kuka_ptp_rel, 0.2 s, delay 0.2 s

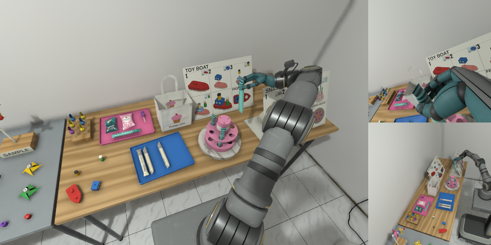R joints 52 48 -7 57 68 98 -21, 470 -264 357, 4 95 -32, 97 -12 -23, 16, tips 13 24 104, 18 52 105, 3 53 105. Torso joints 564. Base. Camera 14 132 774, 63 -22 -75, -33 -94 0

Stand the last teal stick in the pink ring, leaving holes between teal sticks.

PTP_REL {A1 0.16, A2 4.65, A3 0.29, A4 -0.92, A5 -0.39, A6 -0.72, A7 -3.53}
GRIP(1.2)
